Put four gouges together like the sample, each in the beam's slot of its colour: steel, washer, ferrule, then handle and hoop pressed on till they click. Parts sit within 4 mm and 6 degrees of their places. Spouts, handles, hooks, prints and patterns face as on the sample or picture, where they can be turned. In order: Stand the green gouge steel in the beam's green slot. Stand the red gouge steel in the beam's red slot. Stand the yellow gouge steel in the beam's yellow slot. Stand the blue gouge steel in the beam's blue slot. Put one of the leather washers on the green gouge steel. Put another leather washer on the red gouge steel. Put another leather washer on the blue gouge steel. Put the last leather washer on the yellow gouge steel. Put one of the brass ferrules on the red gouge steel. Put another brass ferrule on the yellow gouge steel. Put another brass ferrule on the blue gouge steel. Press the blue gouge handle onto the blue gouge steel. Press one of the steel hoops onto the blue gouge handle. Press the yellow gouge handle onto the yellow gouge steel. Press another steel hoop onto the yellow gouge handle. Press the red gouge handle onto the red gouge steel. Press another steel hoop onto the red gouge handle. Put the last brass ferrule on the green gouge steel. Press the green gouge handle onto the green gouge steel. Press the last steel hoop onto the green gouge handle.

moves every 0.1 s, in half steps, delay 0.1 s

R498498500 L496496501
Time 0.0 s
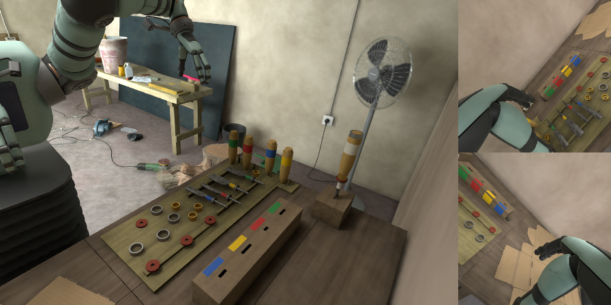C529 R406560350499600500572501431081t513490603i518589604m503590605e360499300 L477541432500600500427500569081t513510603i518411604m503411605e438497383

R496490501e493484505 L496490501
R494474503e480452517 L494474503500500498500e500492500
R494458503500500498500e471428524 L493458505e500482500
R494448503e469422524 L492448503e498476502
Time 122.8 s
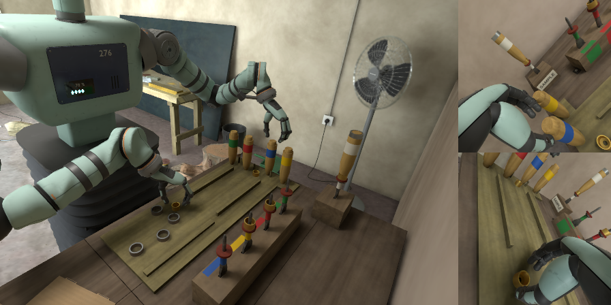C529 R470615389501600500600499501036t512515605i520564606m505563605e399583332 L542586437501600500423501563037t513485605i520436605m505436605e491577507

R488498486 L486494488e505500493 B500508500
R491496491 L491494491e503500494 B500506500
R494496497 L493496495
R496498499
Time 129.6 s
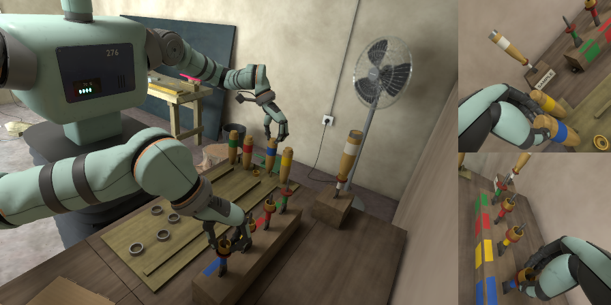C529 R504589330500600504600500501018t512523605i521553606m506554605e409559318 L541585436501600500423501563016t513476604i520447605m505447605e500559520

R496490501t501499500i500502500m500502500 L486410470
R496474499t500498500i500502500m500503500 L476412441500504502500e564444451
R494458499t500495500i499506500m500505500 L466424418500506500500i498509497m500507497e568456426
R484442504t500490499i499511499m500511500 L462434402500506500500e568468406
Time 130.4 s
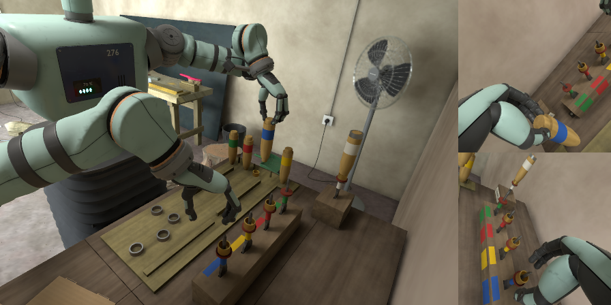C529 R494576334501600503600499501043t513512604i520567605m506567605e404553314 L530559404500600500427500568016t513476604i520447605m505447605e522543492

R399540544 L454464387498506500500e517484373
R405552543498498502500 L456468387498506500500e503484372
R411558543 L456470387498506500500e491484376
R417566540 L456474389498506498500e479486380
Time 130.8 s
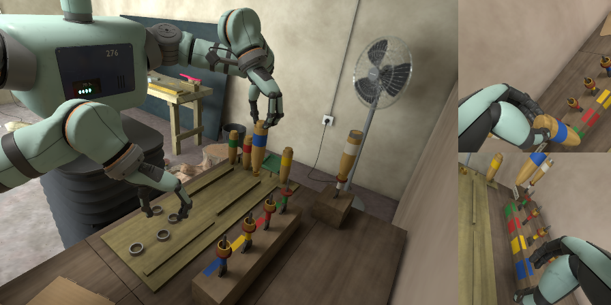C529 R473586343501600501600499501044t513511604i520568605m506567605e387559311 L521551379500600501430500571016t513476604i520447605m505447605e527538464

R420574537 L456476389498506498500e470488383
R434578531498500500500 L456478389e460488388
R451578525 L458482387498504500500
R468568517 L459488391498506500500
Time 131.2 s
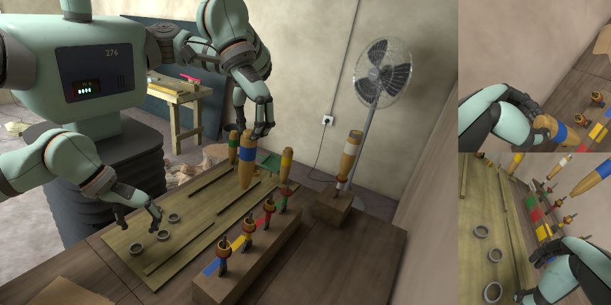C529 R458602350501600500600499501044t513511604i520568605m506567605e370569316 L512547354501600501432500573016t513476604i520447605m505447605e521533438

R483558510 L462492400496506501500
R493542507 L470498415496504501500
R497526505 L477506435
R500510502 L485514462
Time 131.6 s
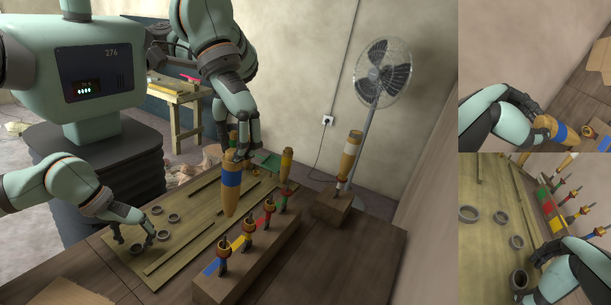C529 R454614352501600500600499501044t513511604i520568605m506567605e363575321 L504546333500600501434499576016t513476604i520447605m505447605e509529419

R500502502 L494516485
L500512498498502500500
hold
hold
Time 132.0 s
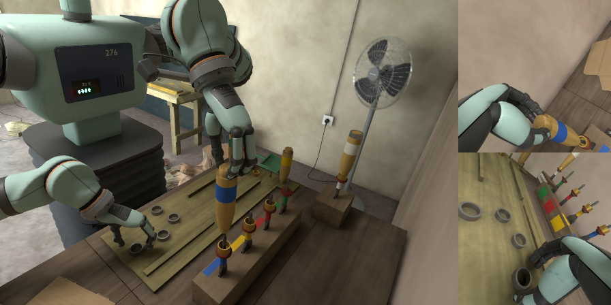C529 R454616352501600500600499501044t513511604i520568605m506567605e363576322 L503549329500600500435500576016t513476604i520447605m505447605e505530415

hold
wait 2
R503496504 L503498508
hold
hold
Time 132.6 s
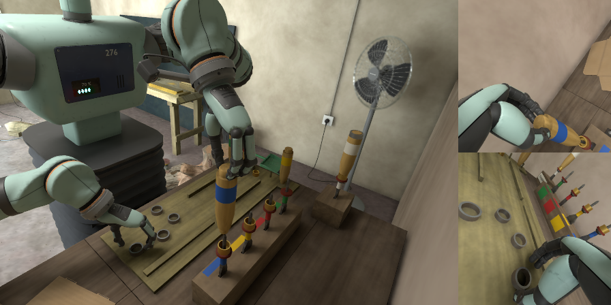C529 R454615352501600500600499501044t513511604i520568605m506567605e363576322 L503549329500600500435500576016t513476604i520447605m505447605e506531416

hold
hold
R500508502t500505500i500495500m500496500 L498498502498500500500
R500518502m500495500 L498502502496500501500
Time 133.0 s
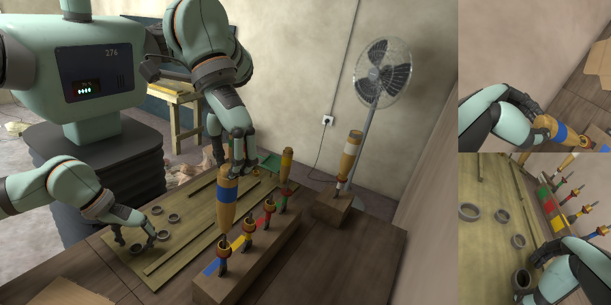C529 R455616352501600500600499501044t513511604i520568605m506567605e363576322 L503549329500600500435500576016t513476604i520447605m505447605e506531416

R501516504t500505500i500495500m500495500 L498506502
R501508504t500504500i500496500m500495500 L499506504
Rt500503500i500496500m500495500 L499506504
Rt500503500i500496500m500495500 L501504504
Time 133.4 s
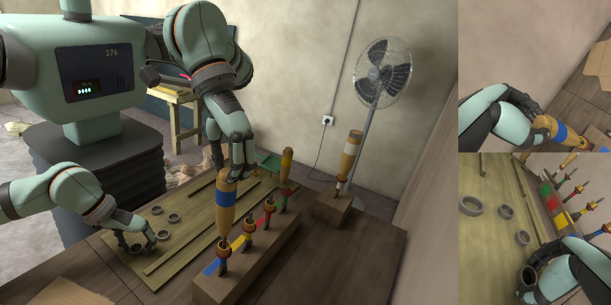C529 R455619352501600500600499501031t513517604i520561605m506560605e363577324 L503552329500600498435501576016t513476604i520447605m505447605e506533416

Rt500503500i500496500m500495500
Rt500503500i500496500m500495500
Rt500499500i500496500m499500500
Rt499500500i500501500m500499499
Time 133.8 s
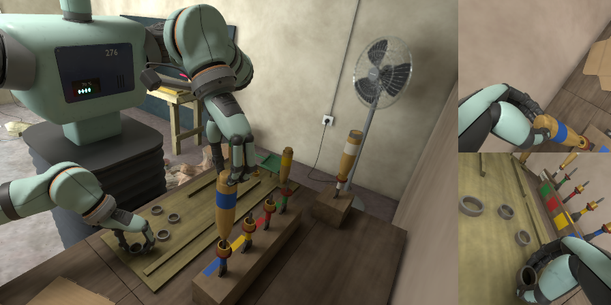C529 R455619352501600500600499501027t513518604i520557605m506557606e363577324 L503552329500600498435501576016t513476604i520447605m505447605e506533416

Rt500505499i499500500m500497499 L498498502t503481493i499510496m500508497
Rt501510498i499498499m500495498 L499504504498500498500t503477491i498512495m500510496
Rt501509499m500496499 L501512506i498513495
Ri500497499m500495499 L501520506498500500500
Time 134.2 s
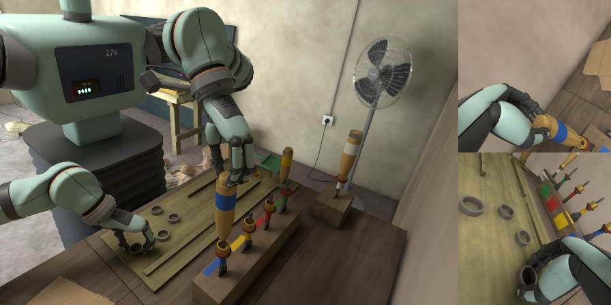C529 R455619352501600500600499501026t513519604i520557605m505557605e363577324 L503554329501600498435502576016t513475604i519447605m505447605e507534417

L501522504
Ri500497500 L501522504
Rt500508498 L499524504
L498522502
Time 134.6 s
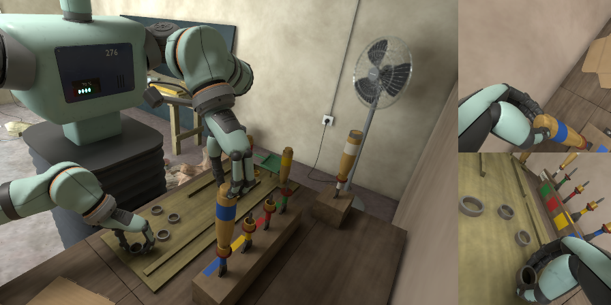C529 R455619352501600500600499501026t513519605i520557605m506557606e363577323 L503559329500600497435503576016t513475604i520447605m505447605e507537418

Ri499496499 L500520502
Rm499494498 L500526502
Rt500509499 L502532502i499511497m500511496
L504534499
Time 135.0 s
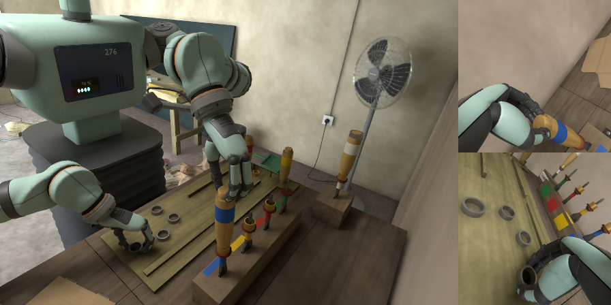C529 R454619352501600500600499501025t513519604i520557605m505556606e363577324 L503560330501600496435504576016t513476604i520447604m505448604e507539418

Rm500495498
Rt500509498i500497499
hold
R504496497t500511497i500496499 L504530501t501482494i499508498m499508497
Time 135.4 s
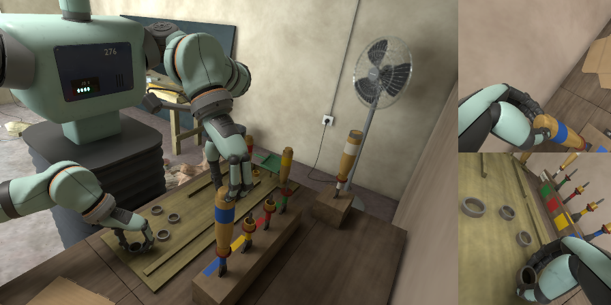C529 R454619352501600500600499501025t513519605i520557605m505556605e363577324 L503560330502600495435505576016t513476604i520447605m505448604e507539418

R504480497t500513497i499495499m500493498 L504516501t500494498i500503499m500503499
R504458497t500514497i499494499m500493497 L502500500t500501500i500499500m500499500
R504434497i499493499m500491497 L502496500t500501500
R508410497 L499490504t500501500i500498500m500498500
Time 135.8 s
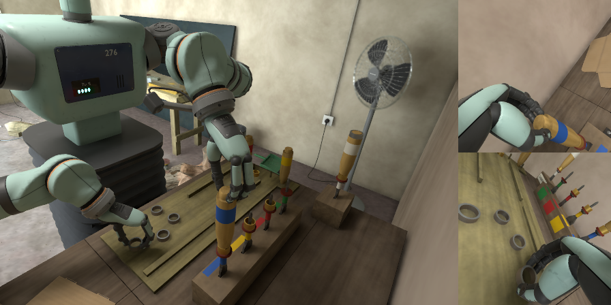C529 R455613352501600500600499501025t513519604i520557605m505556605e364576322 L504560329501600497435503576018t513478604i520446605m505447604e507538418

R514394496t501515496 L497474510t500502500i500498500m500497500
R521390493t501517496i499493498 L503460520t500505500i500494500m500493500
R533392489e562442463 L521470550t500507500i500492500m500491500
R544394484e568440468 L542486581m500493501
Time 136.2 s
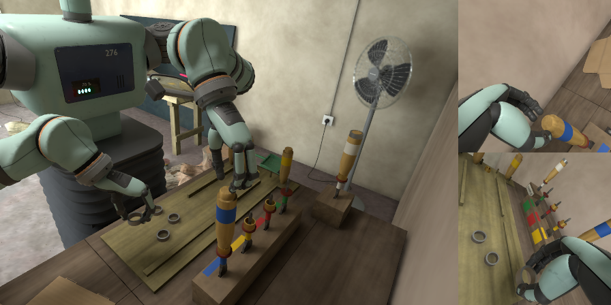C529 R459591349501600500600499501024t513519604i520556605m505556605e372566314 L504555332501600497435503576026t513481604i520442605m505442604e508536419

R556398478e569438474 L554500600i500496501m500496501
R563402475e568438482 L558506609
R567410473e569442490 L554512612
R571418470e570448496 L552516612504500501500
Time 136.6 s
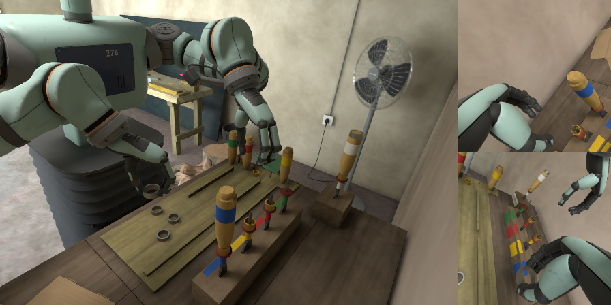C529 R472569344500600500600500501024t513519604i520556605m505556606e387552308 L516555353501600496435503576036t513485604i520436606m505436605e519540436

R576426467e574456506 L554520610
R582432462e575462514 L555522607
R584446462e573468520 L556524609i500499500
R580462465e568478525 L556526609502498500500
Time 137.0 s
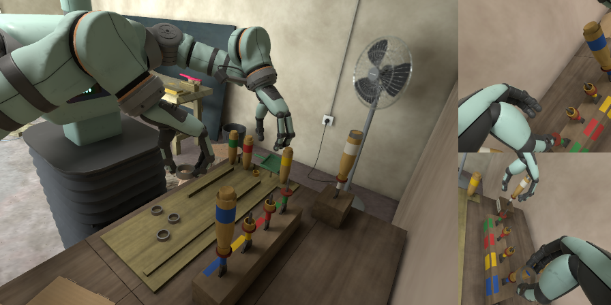C529 R489554336500600501600500501024t513519604i520556605m505556606e402541309 L527560377500600497435502576036t513485604i520436606m505436605e525545461

R567486471 L553528608
R549506477 L551532606e481518608
R526518486 L551536604502500500500e472518601
R507522493 L550540600e467512595
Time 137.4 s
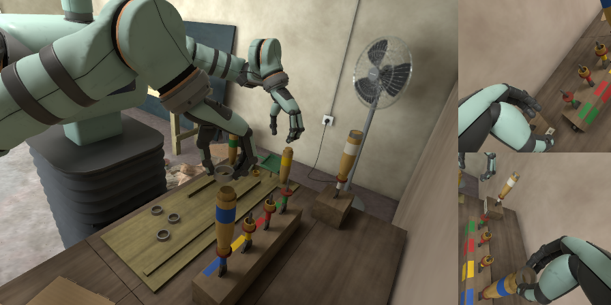C529 R503552331500600501600500501024t513519604i520556605m505556606e414538313 L539568400500600498435502576037t513486604i520436606m505436605e522549486

R497514496 L547544594504500499500e463510584
R496506501 L542548585e463514568
L531548564
L520550544
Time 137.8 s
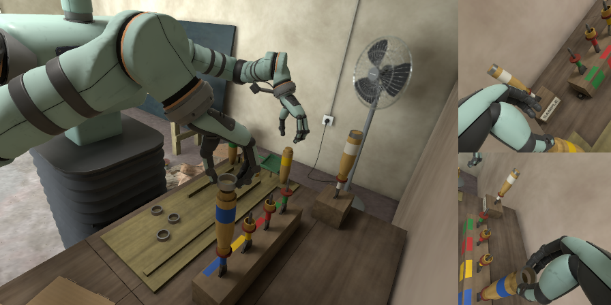C529 R504555330501600500600499501024t513519604i520556605m505556606e414540314 L550578420500600499435501576037t513486604i520436606m505436605e514551506

R498498498 L509540523
L501526506
L498512500
L498502500
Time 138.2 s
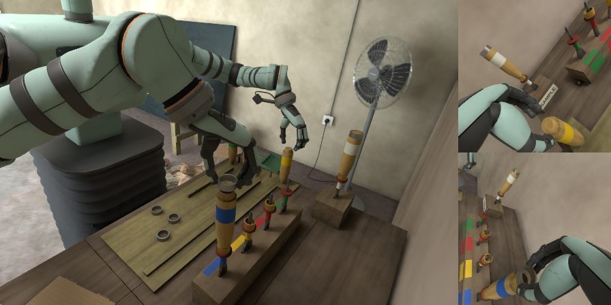C529 R504555330501600500600499501024t513519604i520556605m505556606e414540314 L552586424500600499435501576037t513486604i520436606m505436605e510555510

hold
hold
L496496499
hold
R496498499
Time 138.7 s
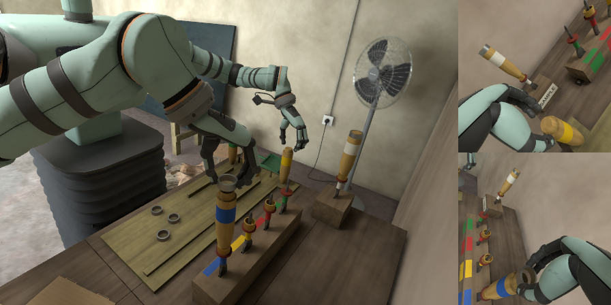C529 R504555330501600500600499501024t513519604i520556605m505556606e414540314 L552587424500600500435501576037t513486604i520436606m505436605e510555510

R494498499
hold
hold
hold
R498500498 L496506501t500496501i500506500m500505500
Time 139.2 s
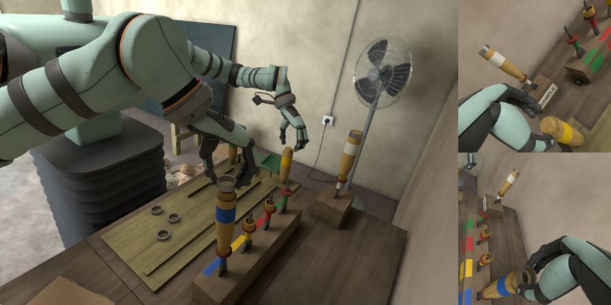C529 R503555330501600500600499501024t513519604i520556605m505556606e414540314 L552587424500600500435501576037t513486604i520436606m505436605e510555510

R500502498 L494516501
R498506498 L494514499t500495500i500506499m500505500
R496508501 L496506499t500495500i500507500m500505500
R496510501 Lt500495500m500505500
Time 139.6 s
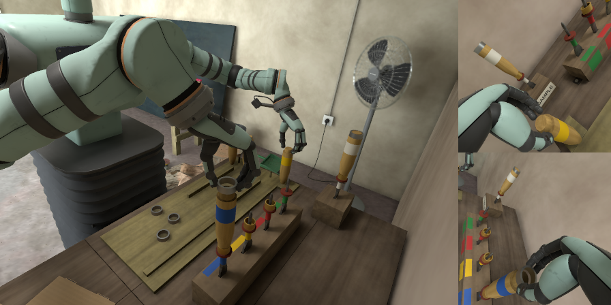C529 R504556329501600500600499501024t513519604i520556605m505556606e414541314 L551589424500600500435501576028t513482605i520441606m505441605e509557510

R498510500 Li500505500m500505500
Lt499495500i500507500m500505500
Lt499499500i499503500m500501500
Lt500493498i499503499m500503499
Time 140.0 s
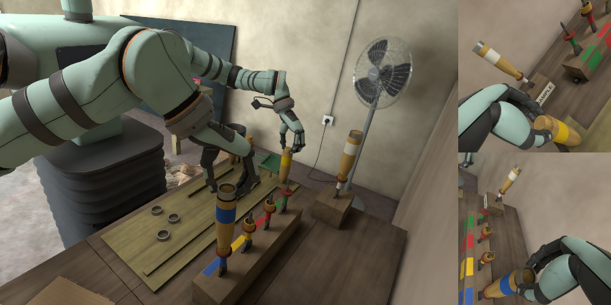C529 R504559330501600500600499501024t513519604i520556605m505556606e414542314 L551590424500600499435501576020t513479605i521447606m505446606e509557510

L498498500t502486496i498505498m500505497
Li499505498
Lt502488497m500506497
L496496499i499506498
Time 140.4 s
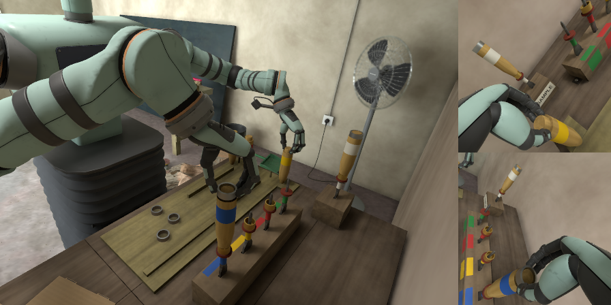C529 R504559330501600500600499501024t513519604i520556605m505556606e414542314 L551590424500600499435501576018t513477604i520447606m505445606e509557510

hold
L496498499t501489497
hold
R496498501
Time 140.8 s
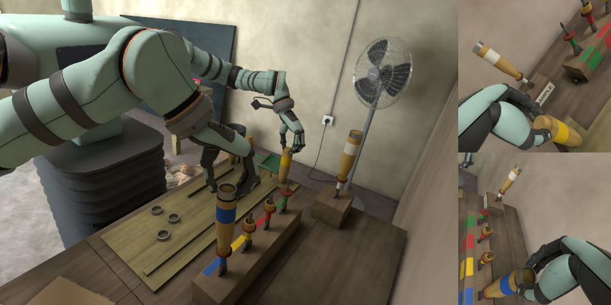C529 R504558330501600500600499501024t513519604i520556605m505556606e414542314 L551590424500600499435501576018t513477604i520448606m505445605e509557510

Lt501488497
R498502500t501525491i499488496m500487494
R498512500t502533486i498484494m499483492
R498518500500500498500
R498524498t503534485i498484494m499482492
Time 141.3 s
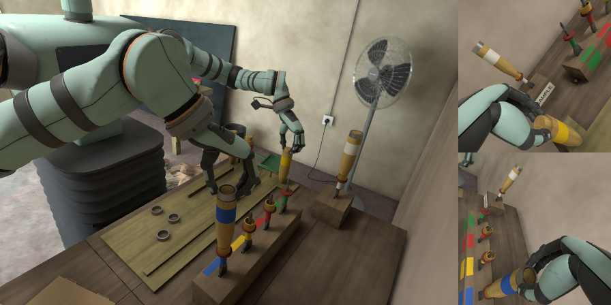C529 R504560330501600500600499501023t513520604i520556605m505556605e414543314 L551590424500600499435501576018t513477604i520448606m505445605e509557510

R498526498t504534486
hold
hold
hold
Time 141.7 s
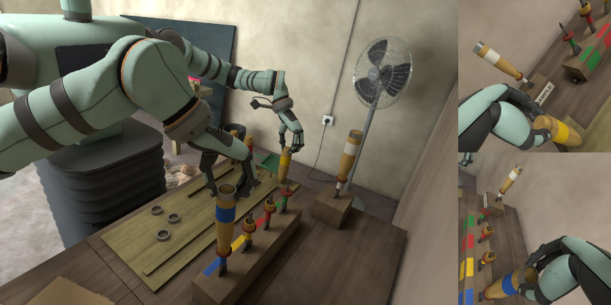C529 R504561330502600500600498501022t512520604i521555604m504555605e413544315 L551590424500600499435501576018t513477604i520448606m505445605e509557510

R499510496t502518495i498492498m500491497 L500476498
R497500496t500501500i500500501m500499500 L497450496
R495496497t500499500i500501500m500501500 L492422485t502488497i499508498m500506498
R496492499t500499500i500501500m500502500 L484404472e531456476
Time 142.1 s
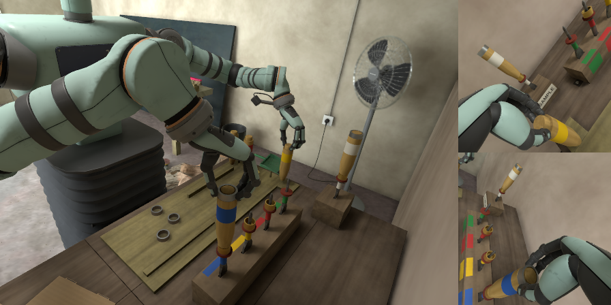C529 R504560329501600500600499501025t512518604i521556605m504556605e413543314 L551583423500600500435501576017t513477604i520447606m505447604e512552509

R494474501t500499500i500502500m500502500 L473404447t502486496i499509497
R491456505t500498500i500503500m500502500 L461414425t502484495i498509497m499506498
R471450524t500493500i500509500m500508500 L453424410t502483495
R449460543i499509500m501509500 L450436400
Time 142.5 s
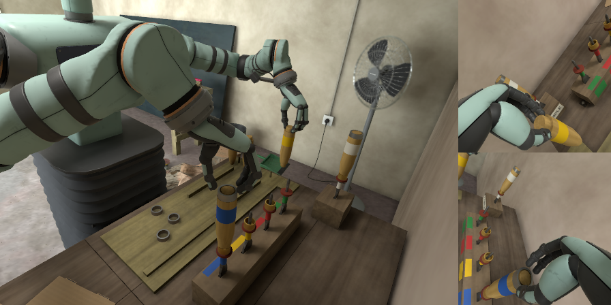C529 R504556330501600500600499501029t512517604i521558605m504558605e414540314 L546566413500600500435500576017t513477604i521448606m506448605e519545500

R433506556 L449446396e532484384
R426552563t501498500i499503500m501504500 L449452394e524486380
R428578562t501500500 L446456390e514480379
R434590560502500502500e458566504 L446460390e502476381
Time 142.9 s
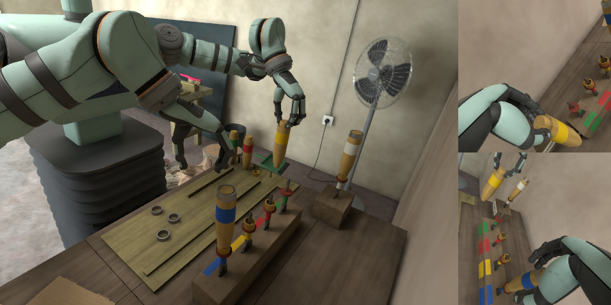C529 R491557341502600499600498501043t512511604i520567605m505567605e406542310 L536555390500600500435500576016t513477604i520447606m505448605e526540476

R439596555e459572512 L447466392e492478382
R443602552e458574518 L449472392
R448604548500500502500e457576524 L449478394
R453606543e454578531 L452484398
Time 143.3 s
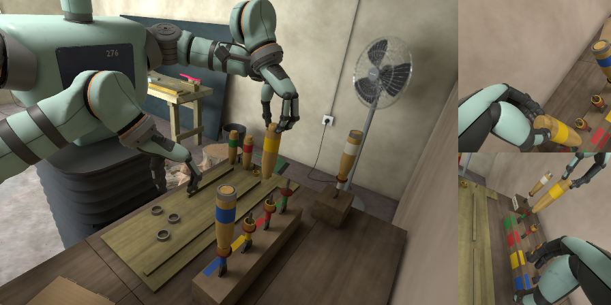C529 R476581354501600500600499501044t513511604i520567605m505567605e394561313 L524547363500600500435500576016t513477604i520447606m505448605e523532444

R459606538 L458494415
R468602533 L467502434
R479590523 L481512462
R488574514 L494518485
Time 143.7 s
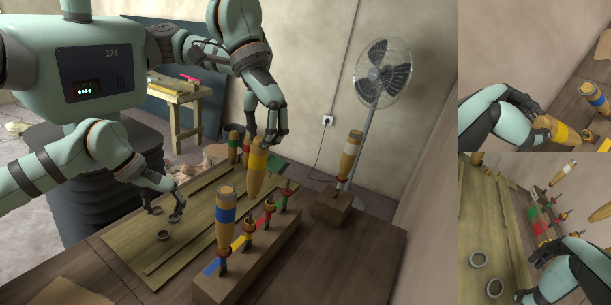C529 R469602361501600500600499500044t513511604i520567605m505567605e386573319 L516546346501600501435500576016t513476604i520447606m505448605e518530431

R495554507 L502512498
R499532504
R498514502
hold
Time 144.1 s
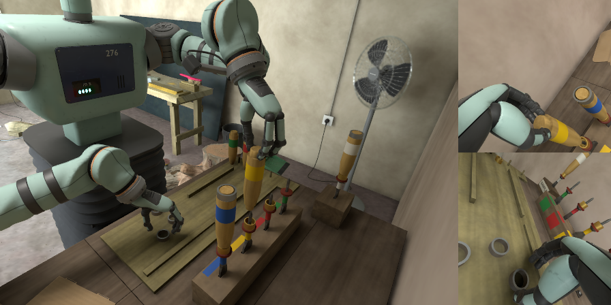C529 R467615363500600500600500501044t513511604i520567605m505567605e381579324 L515549344501600500435500576016t513476604i520447606m505448605e517532430

hold
hold
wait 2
R501496504 L499496504
R503496504 L501496506
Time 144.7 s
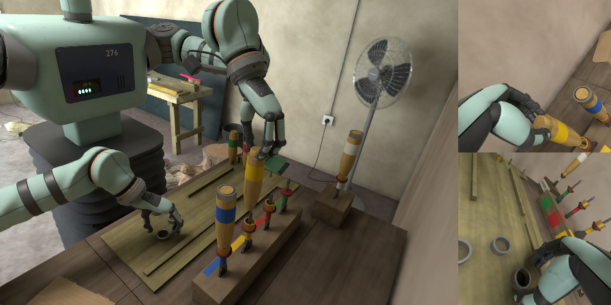C529 R467615362500600500600500501044t513511604i520567605m505567605e381579324 L516549344500600500435501576016t513476604i520447606m505448605e517532430

Lt502484495i498510496
hold
L498498502
hold
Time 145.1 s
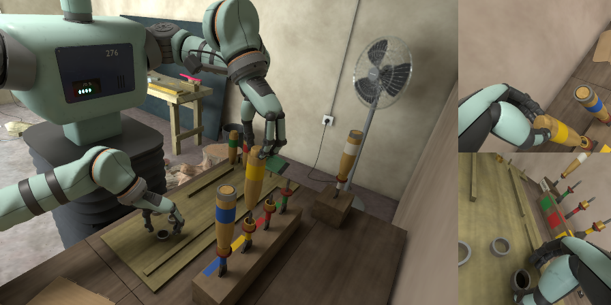C529 R468615363500600500600500501044t513511604i520567605m505567605e381579324 L516549344500600500435501576016t513477604i520447606m505448605e517532430

R498504502t500505500i500495500m500495500 L498498502
R498514502500498500500 L498502502498500498500
R498518500t500505500i500495500 L498506502495500497500
R498512500t500504500i500495500m500496500 L498506502
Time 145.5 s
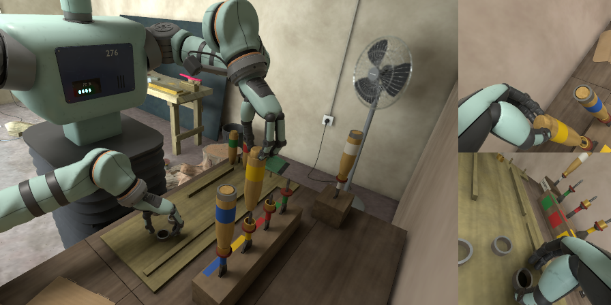C529 R467617363500600500600500501037t513514604i520564605m505564605e381579324 L516550344501600499435501576016t513476604i520447605m505448605e517533430

R498506502t500504500i500495500m500496500 L498506502
Rt500504500i500495500m500496500 L498506502
Rt500504500i500495500m500496500 L498504502
Rt500499500i500501500m500496500
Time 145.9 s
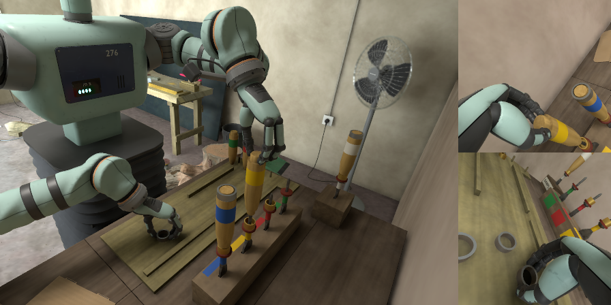C529 R467619363500600500600500501028t513518605i520558605m505559605e380580325 L516552344502600498435503576016t513476604i520447605m505448605e517535431

Ri500501500m500496500
Rt500506499i499497500m500499500
Rt501514497i499493499m500497499
Rt500510498i499495499m500499499 L499500504t502478492i498514495m500508497
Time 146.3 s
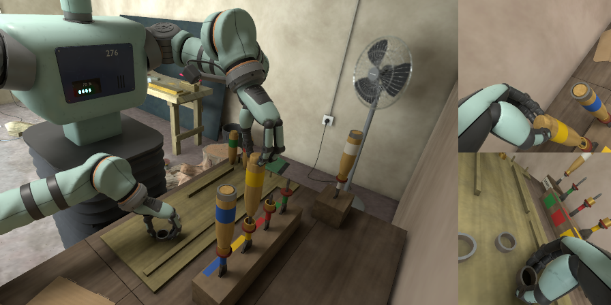C529 R467619363500600500600500501028t513517605i520558605m505557605e380580325 L516552344502600498435503576016t513476604i520447605m505448605e517535431

Rt501509498m500497498 L499508504t502477492m500509497
Rt501510498i499494498m500496498 L499516504i498515495
Rt501511497m500495498 L498522502t502477491m500509496
Rt501511498 L498524502
